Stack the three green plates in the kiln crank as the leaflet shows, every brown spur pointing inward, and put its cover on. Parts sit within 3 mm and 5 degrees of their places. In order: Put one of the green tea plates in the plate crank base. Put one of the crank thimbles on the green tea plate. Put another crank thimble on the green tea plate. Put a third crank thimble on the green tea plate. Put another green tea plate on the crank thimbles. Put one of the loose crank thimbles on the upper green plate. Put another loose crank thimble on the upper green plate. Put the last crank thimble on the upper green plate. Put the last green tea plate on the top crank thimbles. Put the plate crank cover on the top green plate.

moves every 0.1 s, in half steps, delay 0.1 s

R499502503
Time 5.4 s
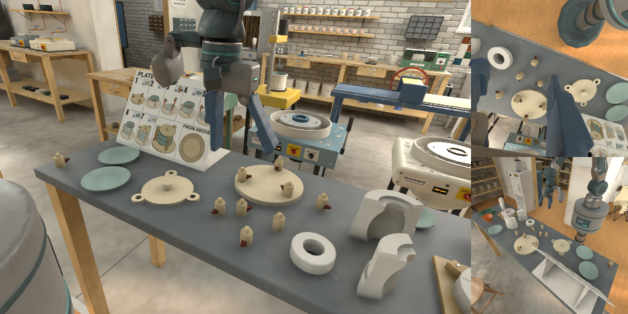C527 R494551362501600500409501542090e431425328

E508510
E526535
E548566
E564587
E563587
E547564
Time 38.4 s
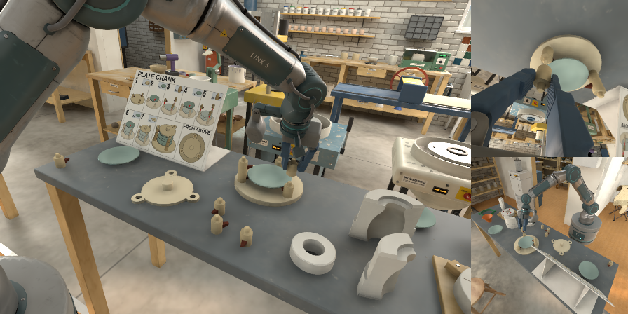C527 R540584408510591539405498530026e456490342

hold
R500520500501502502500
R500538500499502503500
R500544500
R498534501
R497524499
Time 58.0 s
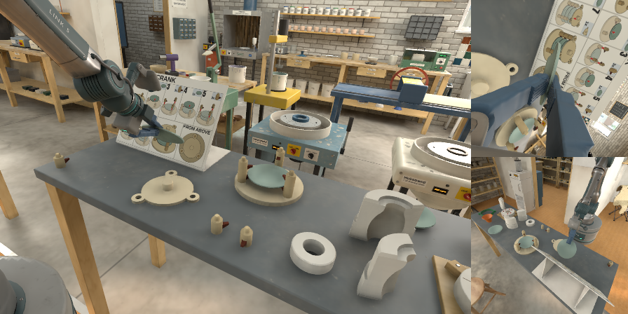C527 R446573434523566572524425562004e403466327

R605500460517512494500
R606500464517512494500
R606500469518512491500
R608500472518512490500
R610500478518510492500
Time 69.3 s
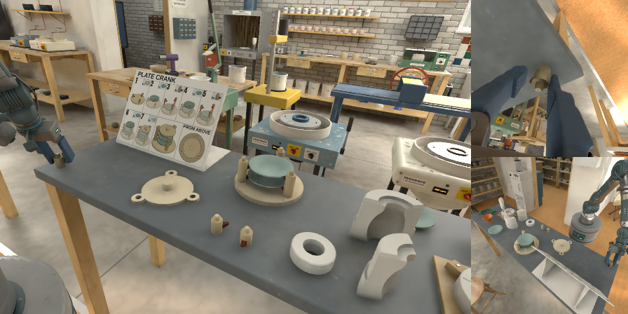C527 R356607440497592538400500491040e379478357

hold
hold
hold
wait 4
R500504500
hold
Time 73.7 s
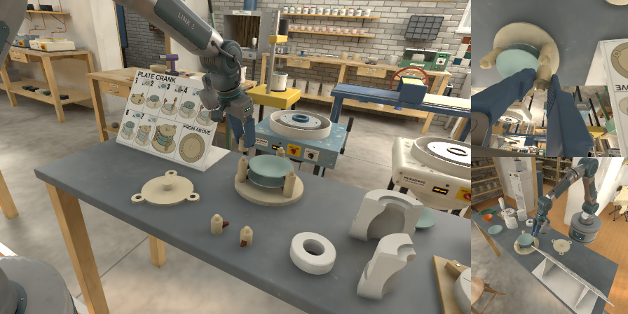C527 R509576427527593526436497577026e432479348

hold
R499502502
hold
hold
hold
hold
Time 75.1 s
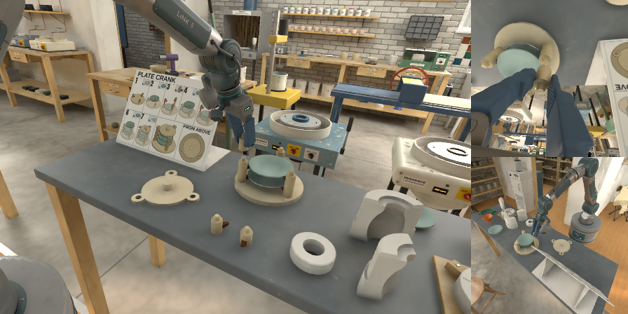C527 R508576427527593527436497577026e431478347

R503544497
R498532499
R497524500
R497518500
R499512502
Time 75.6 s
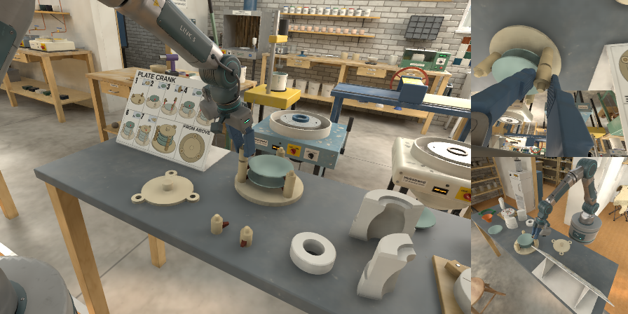C527 R509584427528592527436497577026e433480349

hold
hold
R499504502500500500511
hold
hold
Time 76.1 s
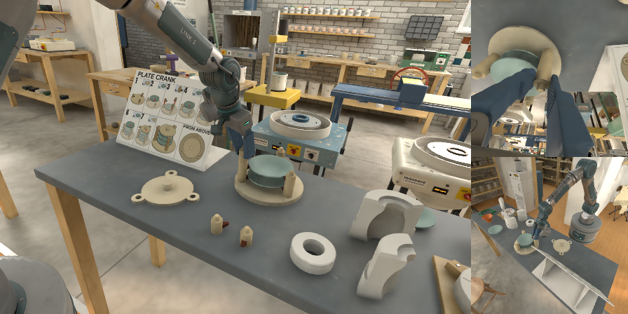C527 R509585427528592527436497577028e434480349

hold
R497500500
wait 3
R498484503
R495464503
R493436499498502499500
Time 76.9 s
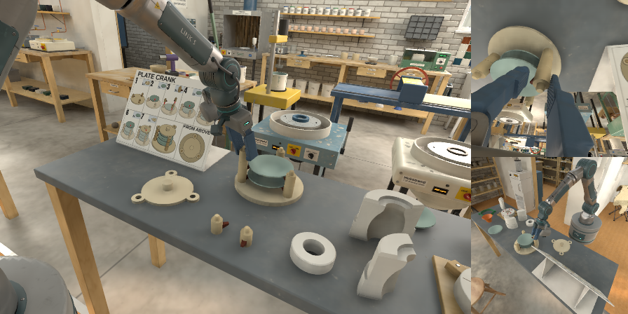C527 R509584427528592527436497577037e434480349

R490426487497506500500
R483452461496516502500
R476496433496528502500
R469532416494534501500
R468544413494536501503
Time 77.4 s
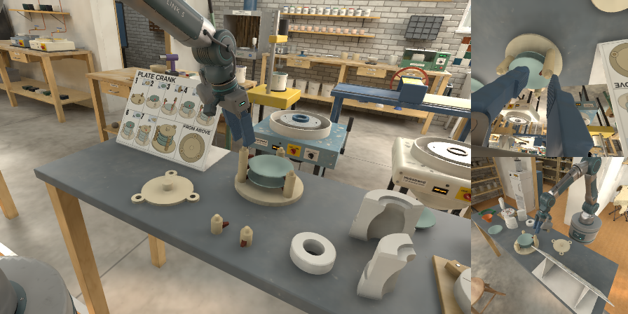C527 R506572419530593522445498584037e427475342

R467550412495534502500
R467550413496534500500
R467550413496534498500
R466550414496534499500
R466550416498534499500
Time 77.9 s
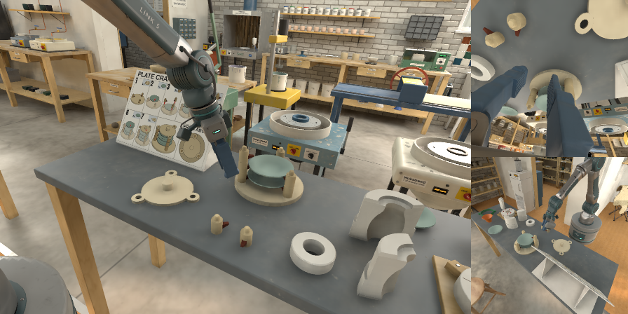C527 R498584397535593510473500596040e421471335

R467548417500532500500
R472540431500528500500
R479532448500522500500
R487520471498512500500
hold
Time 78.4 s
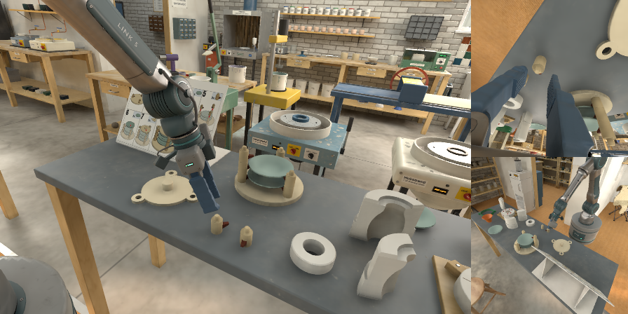C527 R491594378536593501498499600040e418469330

R498504502
hold
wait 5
R500504502
hold
hold
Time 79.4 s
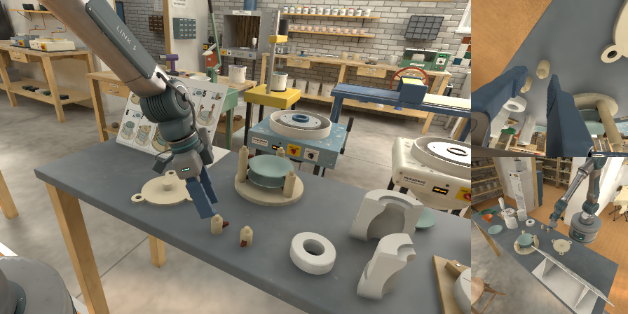C527 R490595376536593500500500600040e418469331

hold
R506522502
R512544502
R518556502
R516552502
R512542502
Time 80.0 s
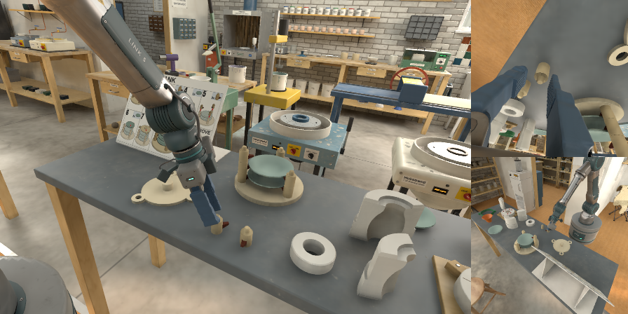C527 R493602376536593500500500600040e424471335

R508530502
R504516502
hold
hold
R498502502500500500460
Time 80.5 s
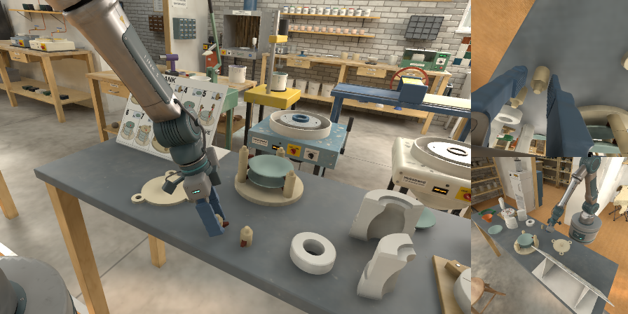C527 R495608376536593500500500600040e428474338

hold
hold
hold
hold
hold
R500472502
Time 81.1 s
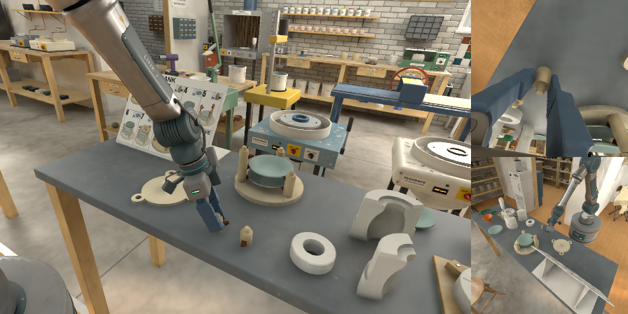C527 R495608376536593500500500600026e428474338

R502444502
R508432508496490502500
R518444514490480504500
R529462521486472508500
R534480525485468509500
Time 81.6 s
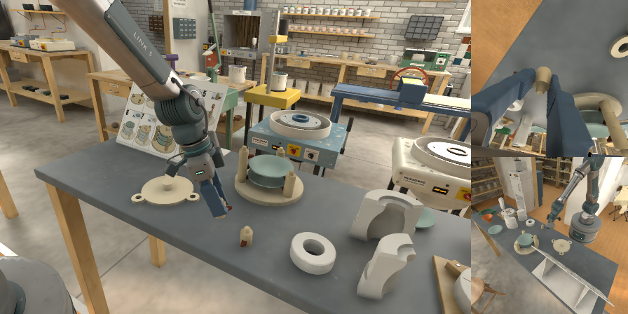C527 R497596377535594500493503600026e423471333

R537488525486466510500
R535488526488466510500
R533488524489466511500
R532488524492466512500
R534488523493464510500
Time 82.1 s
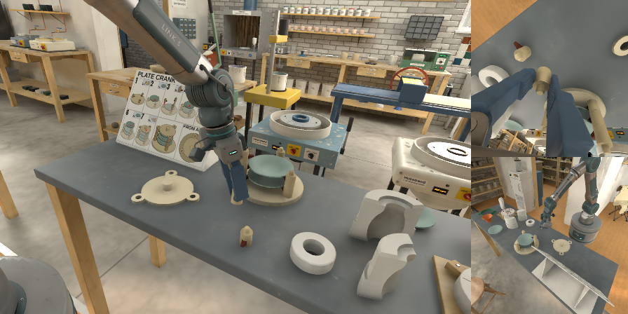C527 R506591383527596497464513592026e429474337

R535488524496464512500
R533490524498464511500
R532488524499464512500
R530488523500464510500
R530488523502464510500
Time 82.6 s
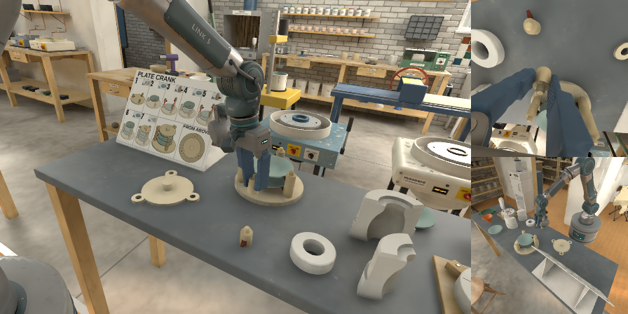C527 R515587388517599501436511576026e437478340

R528490522504464510500
R529490520505464509500
R527488522508464507500
R527488522509464506500
R527488521509464507500
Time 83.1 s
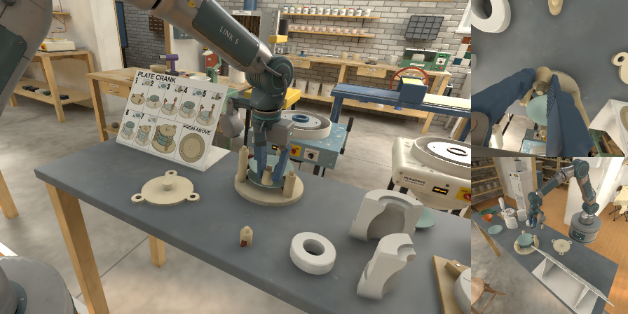C527 R523584394507599508414502551026e445483342

R527490522510464506500
R527490521511464504500
R526490520513466502500
R525490520513466502500
R523490519515466501500
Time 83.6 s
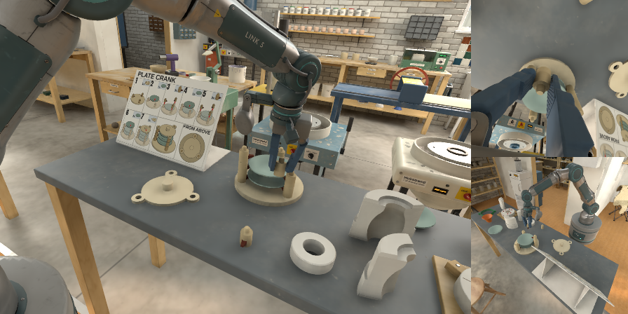C527 R530581399498598517402495521026e453488343

R523490518514464500500
R524490518516466498500
R523490519516466497500
R522490519516468498500
R517492515514472497500
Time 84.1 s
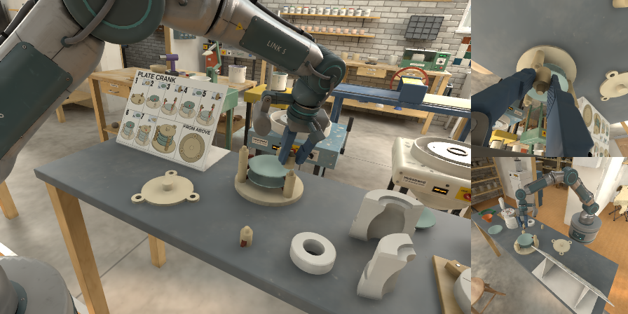C527 R536578404491596528401494490026e460494343

R513496510512478498500
R505498505507488497500
R501498502502496499500
R499500502
hold
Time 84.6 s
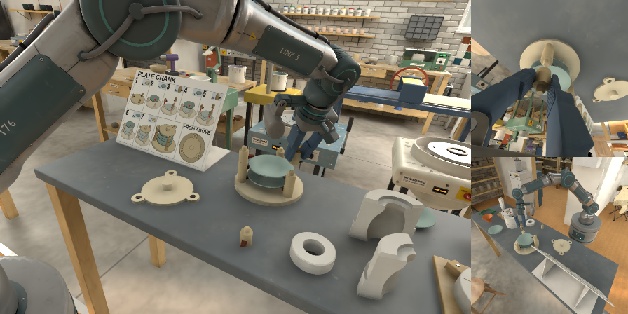C527 R540576406487593534404497473026e464498343

hold
hold
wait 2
R496500499
hold
R496500499
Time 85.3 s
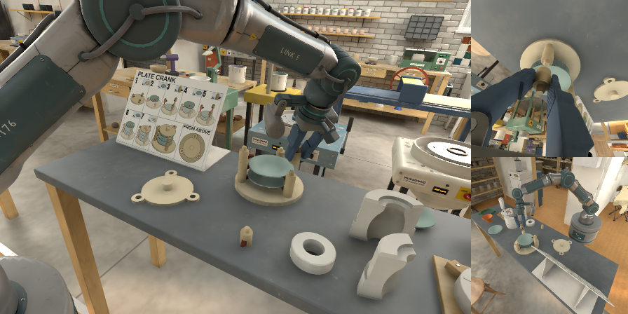C527 R540576406487593534404497473026e464498343

hold
hold
R497520497500498500500
R497538497
R497544497
R498534499
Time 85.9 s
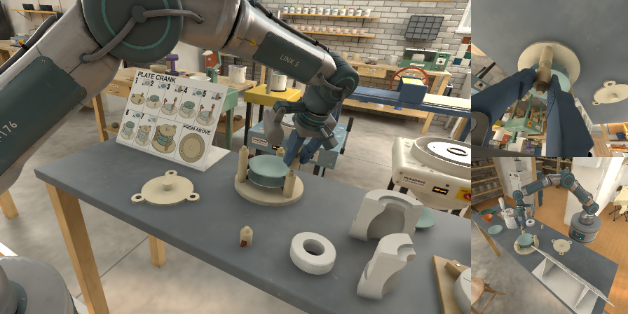C527 R540581405487593534404497472026e465499343

R498526499500500500500
R498520501
hold
hold
hold
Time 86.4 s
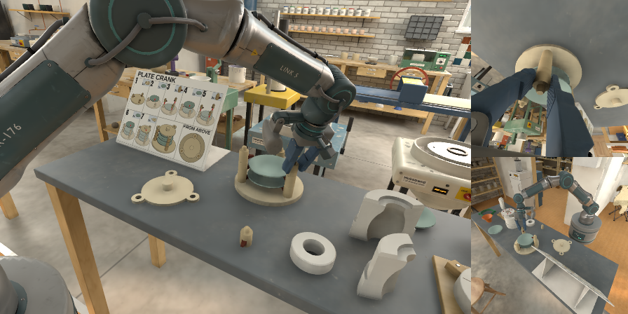C527 R539586405487593534404497472026e466500344

R498504499500500500511
hold
hold
hold
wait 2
R494480500
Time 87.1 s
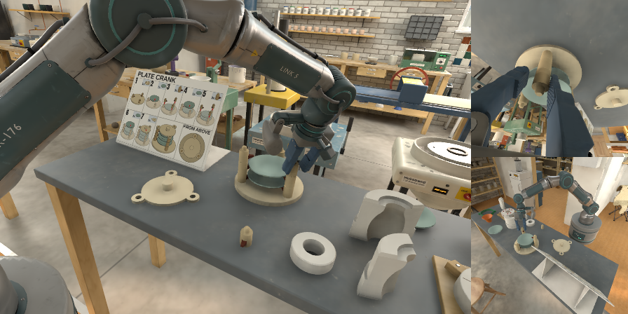C527 R540586405487593534404496472037e466500344

R490456497
R488428492500504500500
R484420483499510502500
R472452466499522504500
R458496451499532504500
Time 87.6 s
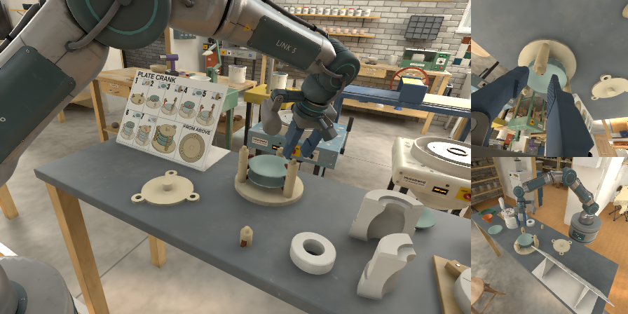C527 R537572403488593534403496477037e462495341

R450528442499536504500
R451534440498538502503
R451540440498538502500
R451540441498538500500
R450538440498538498500
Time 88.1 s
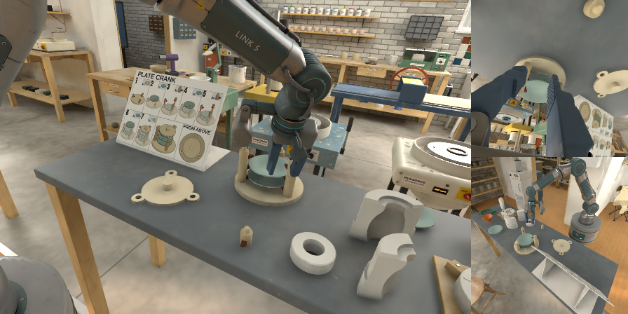C527 R525579388498593537401494510040e448481332

R452538439498538498500
R453538439498538499500
R452540439497538497500
R451540439496536495500
R451538441497536495500
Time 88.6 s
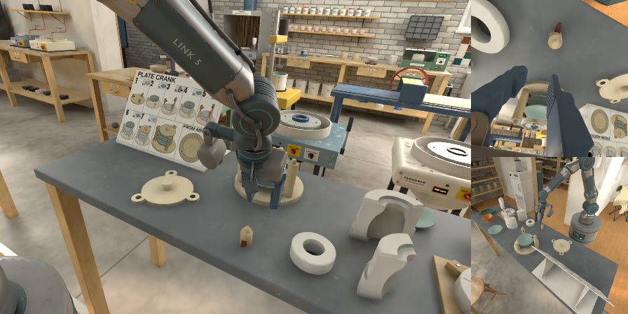C527 R513589372512593534410496543040e435473324

R459534449497532495500
R469526461497524495500
R482518478498512497500
hold
R498504501498500501500
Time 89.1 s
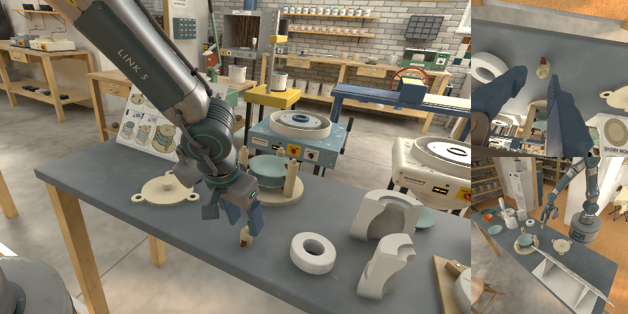C527 R506595362523593530420500561040e427470320

hold
hold
hold
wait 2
R501504504
hold
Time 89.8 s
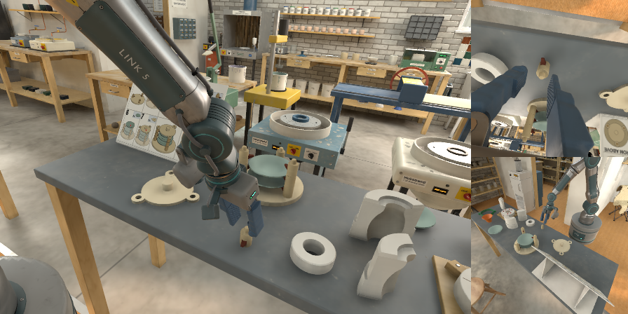C527 R505595362522593529420500561040e427470320

hold
hold
R502522509
R508544514500502500500
R512556519
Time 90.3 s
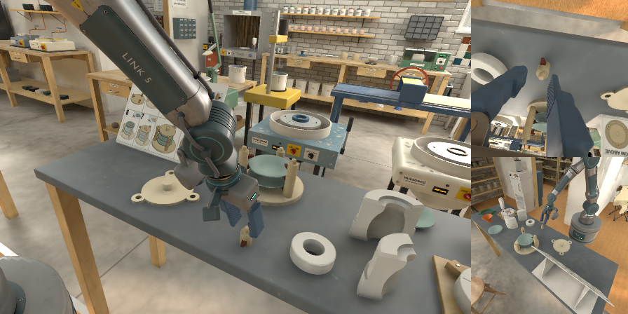C527 R506597362522593529420500561040e428470321

R512552519
R507540515
R505528509
R502514506
hold
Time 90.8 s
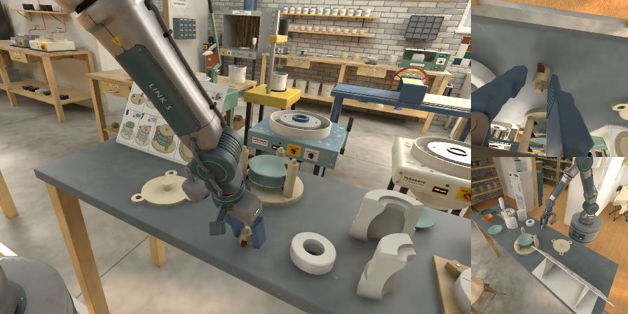C527 R509608366522593529421500561040e438475326

hold
R498502501500500500460
hold
hold
hold
hold
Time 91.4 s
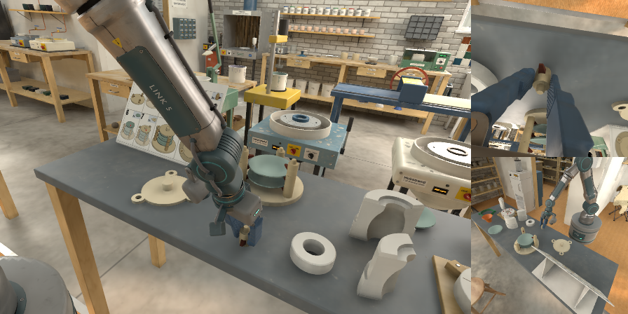C527 R509608366522593529421500561027e438475326

hold
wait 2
R498474501
R500444503
R503418510
R507416525500498503500
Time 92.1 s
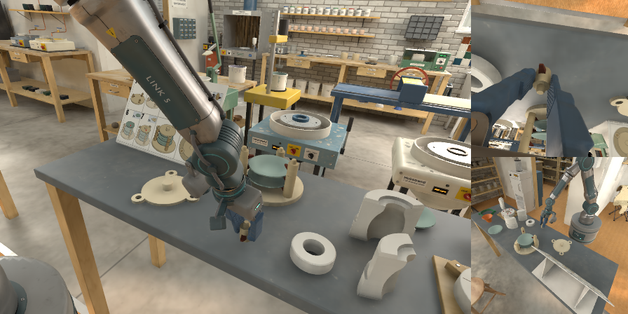C527 R509602366523593530421500561026e434473324

R520432555
R529458584499496506500
R537478600501496507500
R538486602502498506500
R538488602501500504500
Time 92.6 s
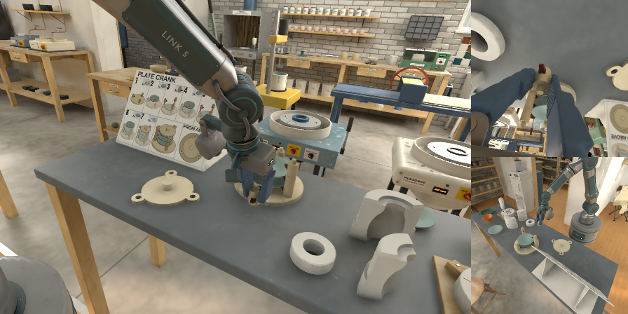C527 R514587380518594529420497560026e433473328

R535488604
R538488605500502503500
R537486603
R537486603500504500500
R538488603502504499500
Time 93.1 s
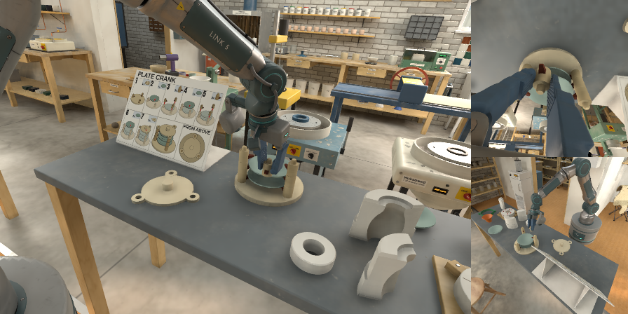C527 R524583406515595528421495561026e443481341

R539488602502506496500
R538488600502508496500
R538486601503510495500
R537486598503510495500
R532488584505508493500
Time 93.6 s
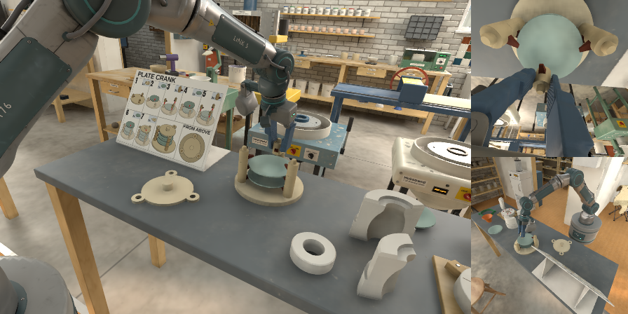C527 R534579432519594527425496566026e452495356

R526492563505506493500
R513496537503504494500
hold
R499498501
hold
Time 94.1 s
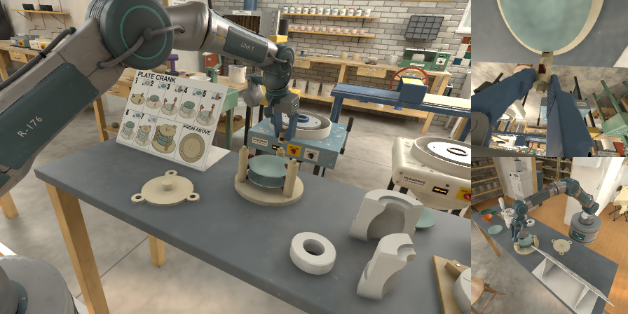C527 R540578447524593528428497569026e456505365

hold
hold
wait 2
R496498496
hold
hold
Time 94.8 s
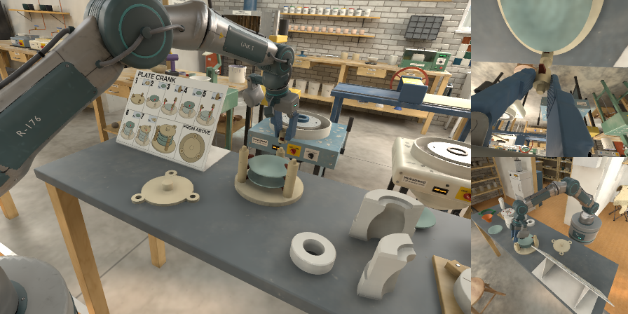C527 R540577446524593528428497569026e456504365

hold
R497518500500502503500
R496532499501502504500
R497538500
R497530500501500501500
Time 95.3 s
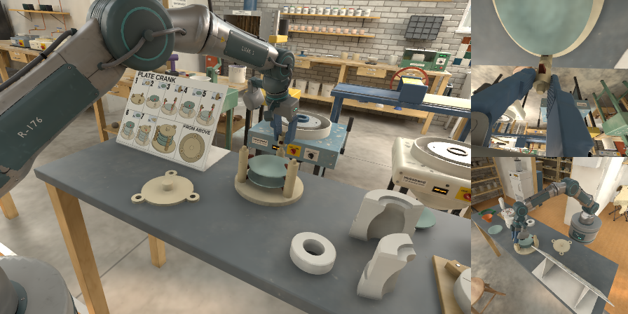C527 R540581446522593529429496570026e456505365

R497522500
R496516499
R496508499
hold
hold
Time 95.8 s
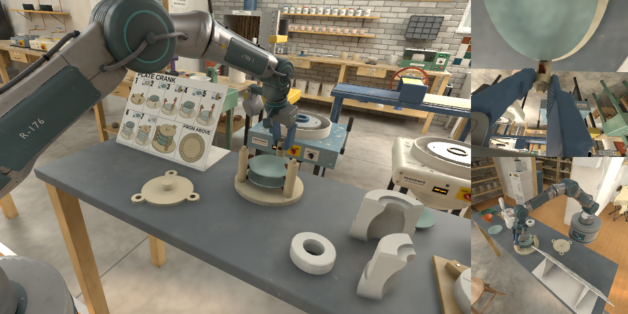C527 R540585446522593529428495570026e457506365

R499502499500500500511
hold
hold
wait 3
R496486501
R493470504
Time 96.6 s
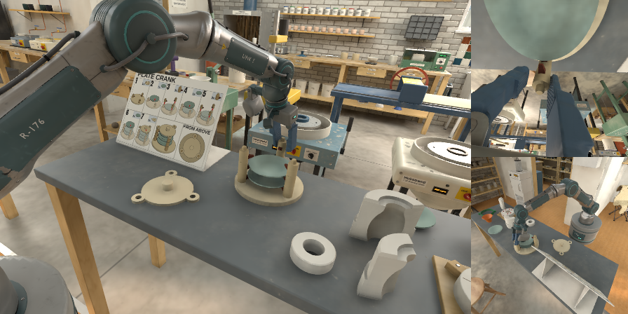C527 R540586446522593529428495570037e457506365

R493446504
R496436501
R499434499
R499448499
R497470500
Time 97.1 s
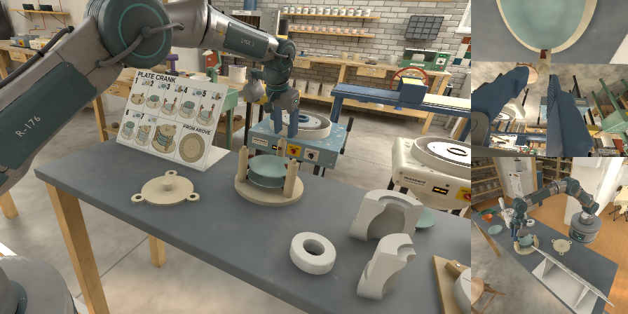C527 R539573447522593529428495570037e456504364

hold
hold
hold
hold
B499495500
B498486500
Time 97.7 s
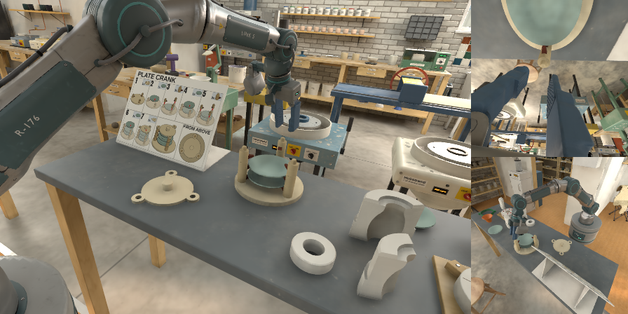C527 R539569447522593529429495570037e455504364

B497475500
R501502496 B495465500
B494455501
B493446501
B492440500
